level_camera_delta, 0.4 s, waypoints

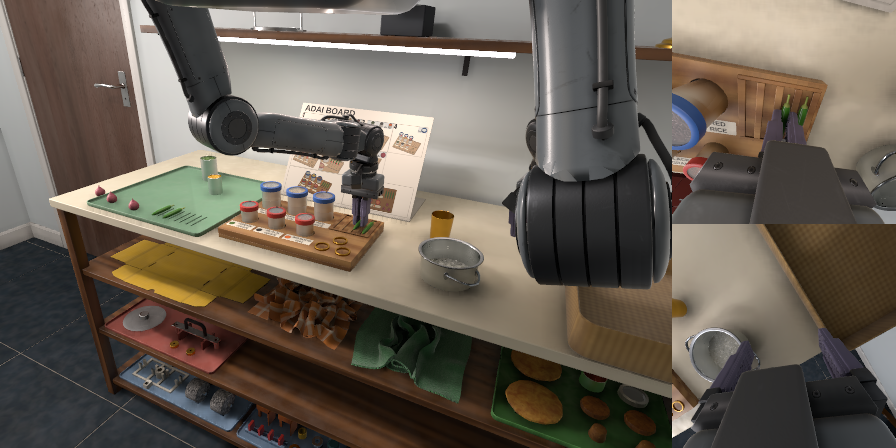R 385 330 654, 25 94 23, 66 0 -75, 94. L 77 443 951, 0 100 1, 91 0 -42, 10. Base. Camera 1289, 1 43 90, 100 -3 0

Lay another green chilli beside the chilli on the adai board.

R501500500 L500504500500501500499 B500501500
